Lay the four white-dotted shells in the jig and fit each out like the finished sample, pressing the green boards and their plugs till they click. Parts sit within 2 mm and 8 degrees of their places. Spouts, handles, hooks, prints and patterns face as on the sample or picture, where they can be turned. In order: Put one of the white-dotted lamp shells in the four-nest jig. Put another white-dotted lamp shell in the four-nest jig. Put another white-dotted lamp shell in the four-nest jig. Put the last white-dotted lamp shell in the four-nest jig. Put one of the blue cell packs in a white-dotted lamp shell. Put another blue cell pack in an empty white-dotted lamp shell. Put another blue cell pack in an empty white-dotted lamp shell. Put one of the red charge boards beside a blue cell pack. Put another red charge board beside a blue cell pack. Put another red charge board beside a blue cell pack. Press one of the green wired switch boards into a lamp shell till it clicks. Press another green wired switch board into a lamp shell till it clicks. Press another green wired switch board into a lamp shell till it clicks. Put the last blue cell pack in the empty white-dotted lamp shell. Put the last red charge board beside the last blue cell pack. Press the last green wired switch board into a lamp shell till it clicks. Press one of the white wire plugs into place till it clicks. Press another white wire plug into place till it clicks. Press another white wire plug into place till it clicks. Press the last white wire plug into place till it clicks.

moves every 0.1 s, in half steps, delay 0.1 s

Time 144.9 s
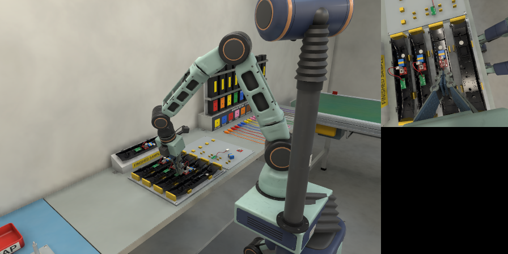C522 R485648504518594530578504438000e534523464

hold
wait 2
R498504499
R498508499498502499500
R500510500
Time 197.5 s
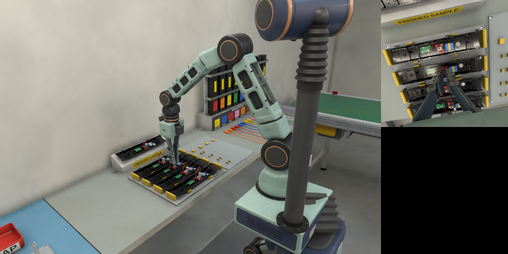C522 R479646523500600501565500576010e536525479

R500500500500502500500
hold
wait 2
R499502502499500502500
R499504502
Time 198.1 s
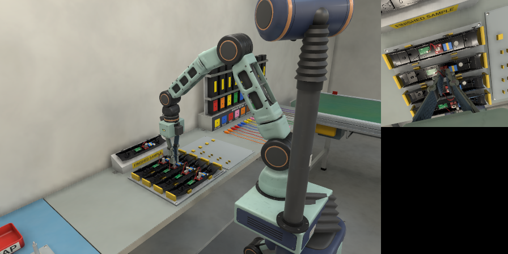C522 R479646523500600501567500574010e536525479

R500506500
R500508500502500501500
R500508500
R500506500
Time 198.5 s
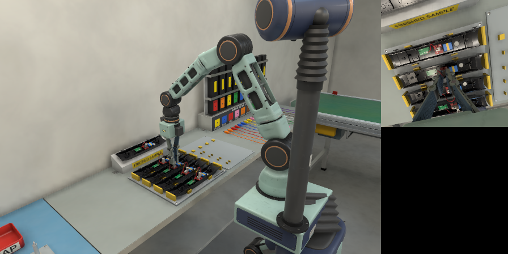C522 R478647523499600501567500574010e536526479

R500506500
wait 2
R500510500
R500514500
R500516500
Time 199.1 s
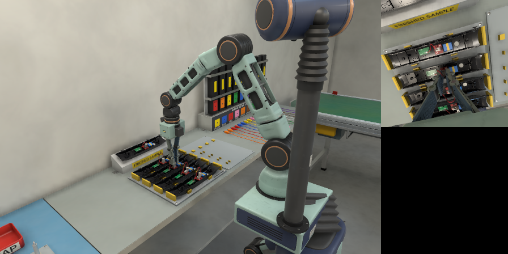C522 R478648523499600501567500574010e536526479

R500518500
R500516500
R500516500
hold
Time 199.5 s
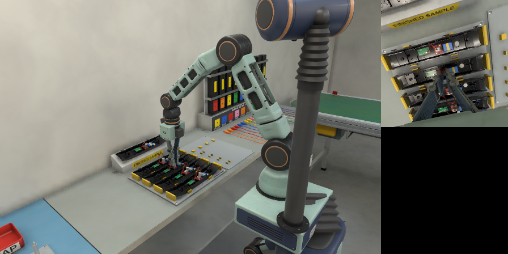C522 R478648523499600501567500574009e535526479

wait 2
R500510500
R501504498
R503500499
R503500499500500500510
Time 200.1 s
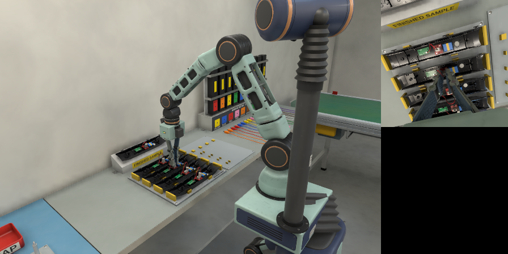C522 R479648523499600501567500574010e535526479

R500500500500500500505
hold
hold
hold
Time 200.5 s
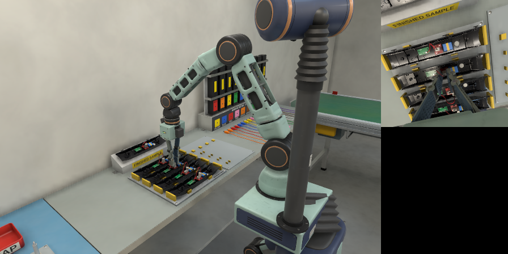C522 R479648523499600501567500574015e535526479

hold
R505494496
R512486490
R513468489
R510454490
R506454494
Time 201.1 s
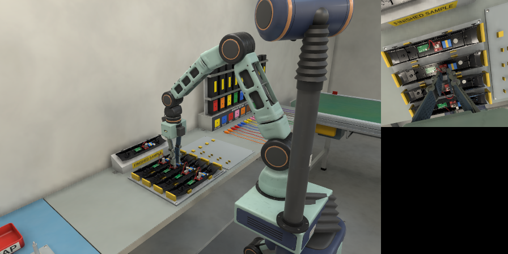C522 R481644521499600501567500574015e540523476

R504462497498492499500
R500478500498454499500
R500494500501414498500
R500500500503394499500
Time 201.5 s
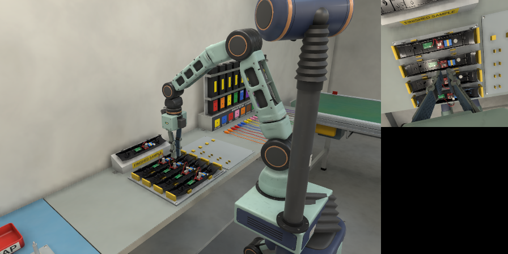C522 R481637521499600500549500587015e543522475

R500502500503390499500
R499500502500390500500
R503500499500396500507
R519500490501420498500
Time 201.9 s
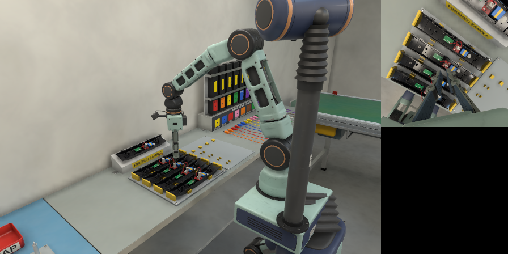C522 R481637521499600500470499595015e545522478

R535500478501450498500
R543500471500462500500
R546504473498464499500
R537512477499470497500
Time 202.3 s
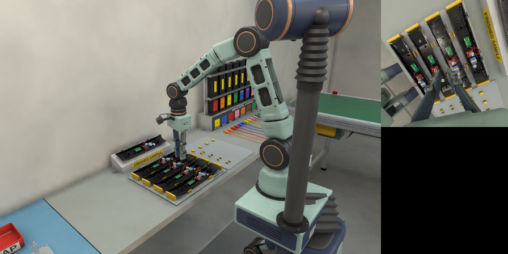C522 R489637516499600501435499576022e551519474

R527520483499478497500
R514516491
R505510498
R500506500500500500500
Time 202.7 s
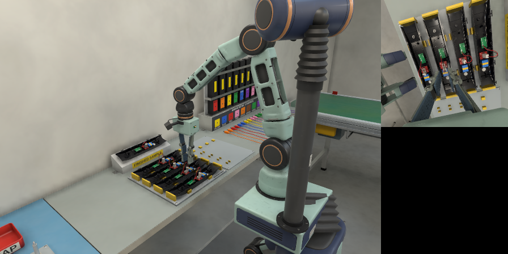C522 R494640513500600500425500567022e552518473

hold
hold
hold
hold
R500512500498496499500
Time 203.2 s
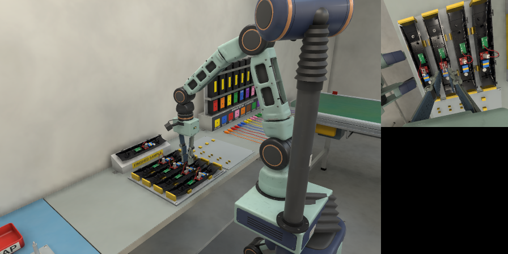C522 R494641513500600500425500566022e552518473

R497524501498490499500
R496528503
R499526502499496502500
R500522500
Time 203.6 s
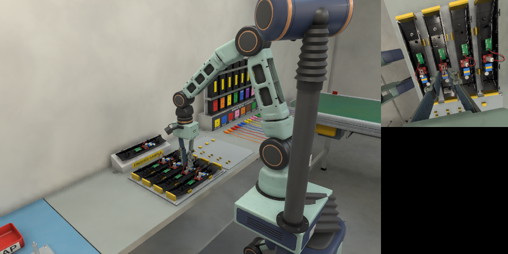C522 R493646513500600499422501563022e550520477

R500516500500500500500
R501510498
hold
R500500500
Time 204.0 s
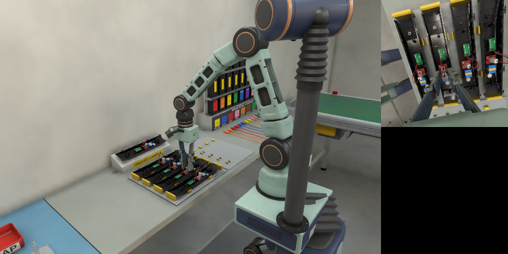C522 R493649513500600499422501563022e548521478

R500498500500500500478
hold
R500500500
hold
